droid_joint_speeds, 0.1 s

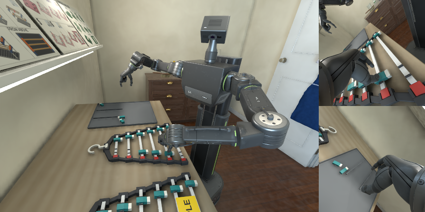R joints 112 104 -93 134 72 -80 44, 377 -411 224, 0 -1 -100, 96 -26 0, 36, tips 13 6 105, 12 72 106, 5 36 62, -8 34 56, -18 33 50. L joints 76 44 -94 98 121 -59 -75, 427 84 39, -4 -11 -99, 39 91 -12, 13, tips 14 -22 103, 13 -58 105, 6 -36 62, -8 -34 55, -18 -33 50. Torso joints 692. Base. Camera 823 478 523, -59 -69 -42, -77 63 4

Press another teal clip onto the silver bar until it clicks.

[0.00, -0.01, 0.00, -0.01, 0.01, -0.01, 0.00, 0.55, 0.000, 0.000, 0.000, 0.000, 0.000, 0.000, 0.000, 0.000, 0.000, 0.000, 0.000, 0.000, 0.000, 0.000, 0.000, 0.01, 0.00, 0.00, 0.00, 0.01, -0.01, 0.00, 0.83, -0.006, 0.002, 0.012, 0.000, 0.000, 0.000, 0.000, 0.000, 0.000, 0.000, 0.000, 0.000, 0.000, 0.000, 0.000, -0.002, 0.000, 0.000, 0.00]
